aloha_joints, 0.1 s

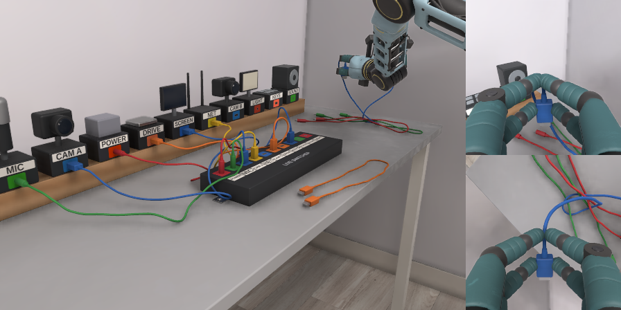R joints 122 54 -119 85 107 -90 -27, 519 -334 153, 0 -1 -100, 59 81 -1, 0, tips 19 -6 131, 19 9 131, -19 16 130, -19 -13 131. L joints 119 0 -133 98 -9 -54 -127, 587 -142 208, 80 -60 0, -60 -80 -5, 0, tips 19 2 130, 19 -7 131, -19 -13 130, -19 16 130. Torso joints 578. Base. Camera 18 1126 369, 59 -74 -32, -78 -62 0
[2.068, -0.008, -2.327, 1.703, -0.164, -0.935, -2.220, 0.00, 0.019, 0.002, 0.130, 0.019, -0.007, 0.131, -0.019, -0.013, 0.130, -0.019, 0.016, 0.130, 2.121, 0.937, -2.071, 1.484, 1.874, -1.566, -0.476, 0.00, 0.019, -0.006, 0.131, 0.019, 0.009, 0.131, -0.019, 0.016, 0.130, -0.019, -0.013, 0.131, 0.578, 0.000, 0.000, 0.000]

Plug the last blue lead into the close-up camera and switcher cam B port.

[2.038, -0.033, -2.290, 1.685, -0.136, -0.950, -2.270, 0.00, 0.018, -0.029, 0.105, 0.019, 0.038, 0.088, -0.019, 0.031, 0.093, -0.019, -0.029, 0.094, 2.103, 1.072, -2.117, 1.605, 1.802, -1.503, -0.485, 0.00, 0.019, 0.028, 0.105, 0.019, -0.037, 0.088, -0.019, -0.030, 0.094, -0.019, 0.032, 0.093, 0.578, 0.000, 0.000, 0.000]
